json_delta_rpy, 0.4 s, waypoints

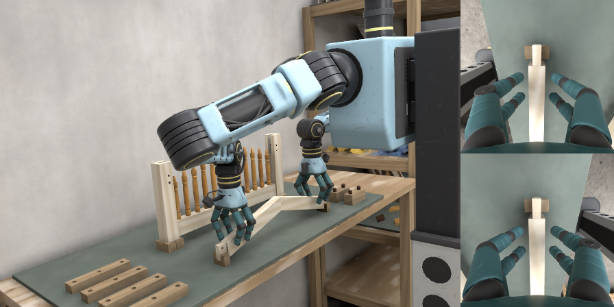R 361 -166 73, -1 0 -100, -100 -1 1, 40, tips 19 -28 131, 19 28 131, -19 28 131, -19 -28 131. L 359 213 71, 0 0 -100, 100 0 0, 40, tips 19 28 131, 19 -28 131, -19 -29 132, -19 28 131. Base. Camera -409 972 485, 69 -70 -18, -72 -69 -8

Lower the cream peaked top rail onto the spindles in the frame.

{"right": {"position": {"x": 0.2, "y": -1.1, "z": -9.2}, "rotation": {"roll": 0.1, "pitch": -0.4, "yaw": 0.0}, "thumb": {"thumb_x": 0.0, "thumb_y": -0.2, "thumb_z": 0.0}, "index": {"index_x": 0.0, "index_y": -0.7, "index_z": 0.1}, "middle": {"middle_x": 0.0, "middle_y": 0.5, "middle_z": -0.1}, "ring": {"ring_x": 0.0, "ring_y": -0.6, "ring_z": -0.1}}, "left": {"position": {"x": -0.3, "y": 0.6, "z": -6.5}, "rotation": {"roll": -0.1, "pitch": -0.2, "yaw": 0.0}, "thumb": {"thumb_x": 0.0, "thumb_y": 0.1, "thumb_z": 0.0}, "index": {"index_x": 0.0, "index_y": 0.0, "index_z": -0.1}, "middle": {"middle_x": 0.0, "middle_y": 0.0, "middle_z": -0.1}, "ring": {"ring_x": 0.0, "ring_y": 0.1, "ring_z": 0.0}}, "base": {"forward": 0.1, "left": -0.1, "turn_left": 0.0}}
